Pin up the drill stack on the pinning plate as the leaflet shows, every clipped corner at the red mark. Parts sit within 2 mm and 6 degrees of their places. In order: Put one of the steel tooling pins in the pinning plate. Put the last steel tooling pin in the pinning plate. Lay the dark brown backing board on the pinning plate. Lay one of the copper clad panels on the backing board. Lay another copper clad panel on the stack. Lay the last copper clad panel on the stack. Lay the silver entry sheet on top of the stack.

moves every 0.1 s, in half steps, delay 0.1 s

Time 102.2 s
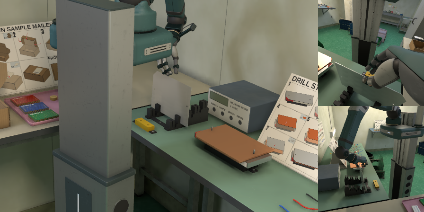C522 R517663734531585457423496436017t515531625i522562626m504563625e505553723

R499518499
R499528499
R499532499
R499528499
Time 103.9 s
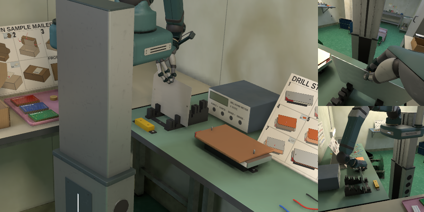C522 R517671734531585457423496436000t515540625i521553626m504554625e505559725

Rt504530484i498478489m501491495
hold
R500498503m501494497
R500484503i499478489
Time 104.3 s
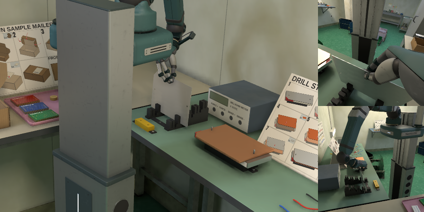C522 R517671733531585457423496436000t515542624i520552626m505552624e505559725

R501464501t504528486
R503438500
R507420496501502499500
R522416476507508499500
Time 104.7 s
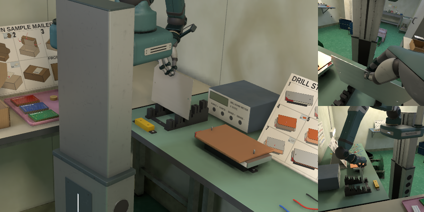C522 R518662734531585457423496437000t515542624i521551626m505552624e505553724

R541424453514514498500i498479490m499491496
R558444431521520496500
R564466419524524494500
R563482418526524492500
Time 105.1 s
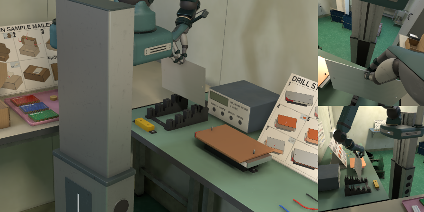C522 R527648723529589465416506446000t514542624i521551626m503553625e511533713

R558490422526524489500
R556494422526524486500
R554496424526524486500
R550498425524522485500
